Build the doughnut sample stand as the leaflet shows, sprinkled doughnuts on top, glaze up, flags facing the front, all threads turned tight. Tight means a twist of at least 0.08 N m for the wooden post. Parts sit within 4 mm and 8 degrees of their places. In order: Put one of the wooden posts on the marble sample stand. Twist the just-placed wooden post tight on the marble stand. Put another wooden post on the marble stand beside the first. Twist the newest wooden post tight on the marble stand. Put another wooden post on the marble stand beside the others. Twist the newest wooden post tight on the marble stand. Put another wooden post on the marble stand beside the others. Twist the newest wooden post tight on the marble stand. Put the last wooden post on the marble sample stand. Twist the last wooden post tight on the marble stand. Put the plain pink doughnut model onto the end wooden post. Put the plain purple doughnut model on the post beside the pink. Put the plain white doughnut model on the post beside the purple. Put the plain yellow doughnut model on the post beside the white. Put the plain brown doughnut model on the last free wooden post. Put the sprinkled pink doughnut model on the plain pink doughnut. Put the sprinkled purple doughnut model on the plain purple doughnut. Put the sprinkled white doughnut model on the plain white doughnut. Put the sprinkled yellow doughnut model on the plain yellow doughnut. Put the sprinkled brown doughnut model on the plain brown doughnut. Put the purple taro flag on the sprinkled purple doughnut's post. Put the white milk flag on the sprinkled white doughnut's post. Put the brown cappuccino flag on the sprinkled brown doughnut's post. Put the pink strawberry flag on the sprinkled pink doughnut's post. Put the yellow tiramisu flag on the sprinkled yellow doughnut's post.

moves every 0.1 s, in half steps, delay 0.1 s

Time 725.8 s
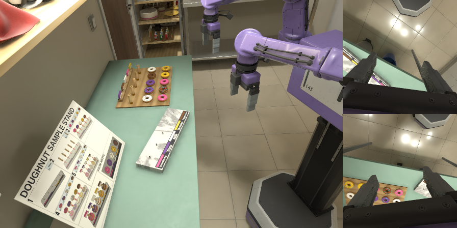C541 R533630514500600500535500406094e594553461 L549635413500600500535500406094e603577348

hold
R496502498500502500500 L507502489
R489506493500504498500 L520506470500498500500
R483508487502506498500 L535512441500494500500
R479512484502508496500 L551516411500492500500
R476512480502510496500 L561520391500490500500
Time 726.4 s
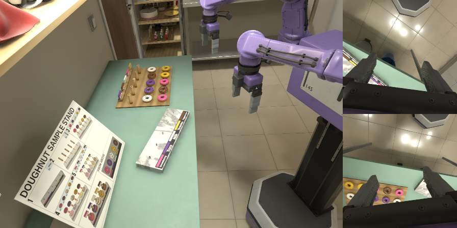C541 R532630514501600500533500406094e593554461 L551635410500600500536500407094e604576344

R472514480502512496500 L570522380500490500500
R470514480502512496500 L572524378500490498500
R468516481501512494500 L574524377500490498500
R466518481501512494500 L574524377500488498500
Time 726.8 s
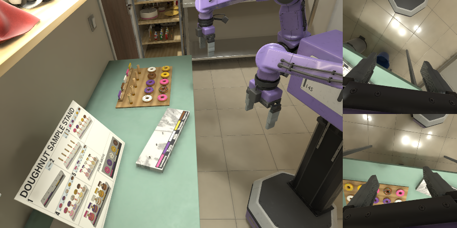C541 R528632511503600501528500404094e589555460 L561639392499600501541501409094e615577327

R466518479501512494500 L574524377498488498500
R468518479502512496500 L574524375498488498500
R470516478502512496500 L574524377498490498500
R472514482500512496500 L574524377500490498500
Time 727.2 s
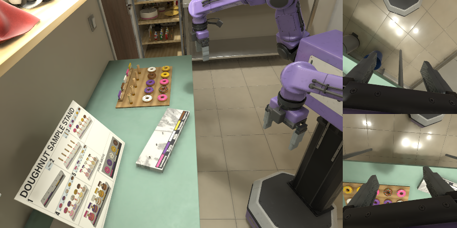C541 R522635508507600501521500402094e584558460 L572642372499600500546501411094e630581312

R475512484500510496500e475516494 L574524377500490498500
R477512486500508498500 L572524376498488498500
R479512486502508498500 L572524376498488498500
R481510488502508498500 L572524376498488498500
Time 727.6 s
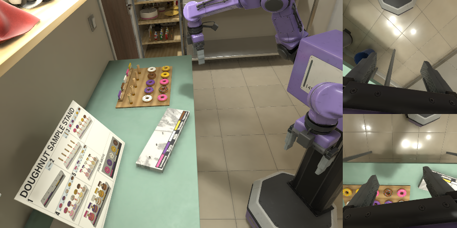C541 R518637505509600501515499401094e580560459 L583646353499600501551501414094e650590301

R485508489 L574524377498490498500
R489506493500504498500 L574524377498490498500
L572524380498490498500
L560522401500490498500
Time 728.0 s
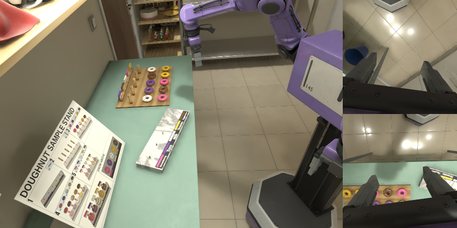C541 R515639503511599501512500401094e578562459 L594650333499600500556501417094e669605296

L542516430
L527510458e525538506
Re500498498 L516506475498498496500e519510506
Re500500498 L512504479498498498500e519494506
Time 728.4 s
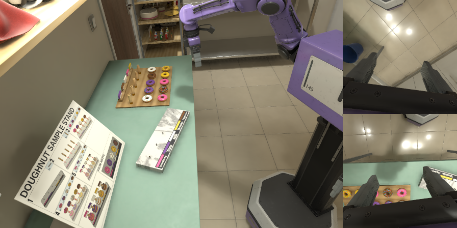C541 R515639503511599501511500401094e577562459 L602653319499600501560502420094e680621297

Re500504498 L512504481e521488506
Re500504500 L512504479500498500500e521484506
L512504479e519484508
Re500498500 L512504481500498498500e521480508
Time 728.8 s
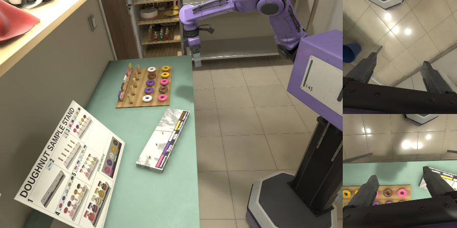C541 R515639503511599501511500401094e577562459 L603653316499600501560501420094e683620298

Re500500500 L510502481e521476508
L511504483e521474510
L510502481500498500500e519478510
L510502481498498500500e519478510
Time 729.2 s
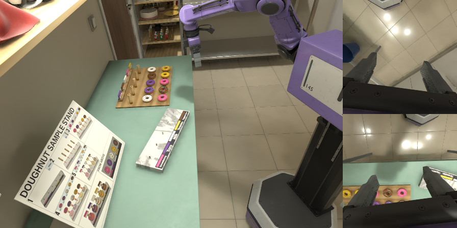C541 R515639503511599501511500401094e577562459 L605654313500600501561500421094e686617300

L519506468498496500500e532460519
L530510451500494500500e545430532
L541514434500494500500e552390550
L541512434500494500500e539366559
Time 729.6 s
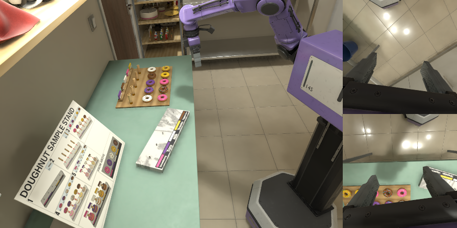C541 R515639503511599501511500401094e577562459 L608655309500600500562500422094e691611302

L533508443e514344567
L519504464e496376554
L506502481498498500500e491422535
hold
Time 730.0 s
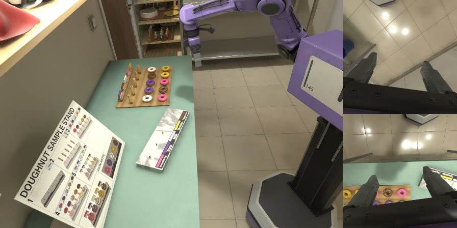C541 R515639503511599501512500401094e577562459 L613657299500600500564500424094e695590311

hold
L502500500
hold
hold
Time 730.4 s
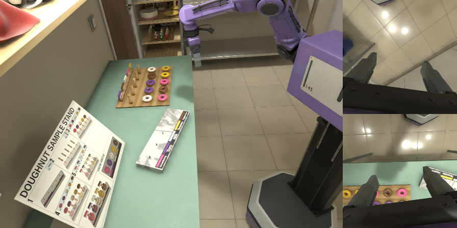C541 R515639503511599501511500401094e577562459 L613657298500600500565500424094e694586313

hold
L502500502e498490504
Le499488506
hold
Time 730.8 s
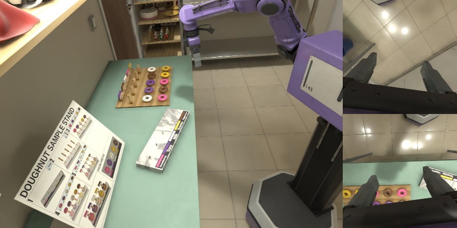C541 R515639503511599501511500401094e577562459 L613657298500600500565500424094e695586313

hold
hold
hold
B501500496
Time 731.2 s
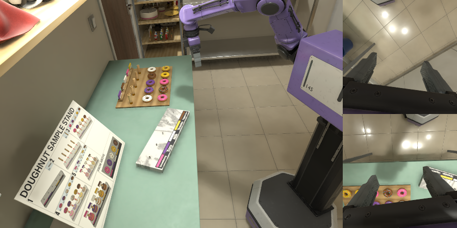C541 R515639503511599501511500401094e577562459 L614657298500600500565500424094e694584314

B503500488
B505500478
R498502502 L496500500 B507500469
B509500460
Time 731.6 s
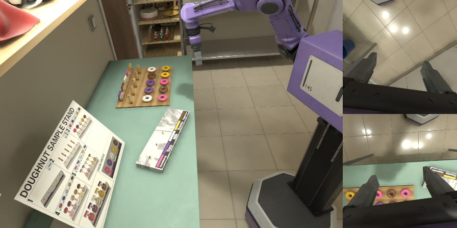C541 R517639508511599501508500400094e577562461 L608657300500600500562500422094e690584313

L496500503 B511500452
R500500502500502500500 B513499444
B515499437
R501500504 B516499431
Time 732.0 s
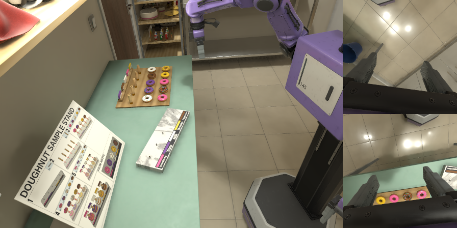C541 R524639525511599499493500400094e577562469 L585657306500600500551500414094e671585308

L496498501 B517499426
L498498501500502500500 B519499420
L499498503 B520498416
R501500502 B520498413
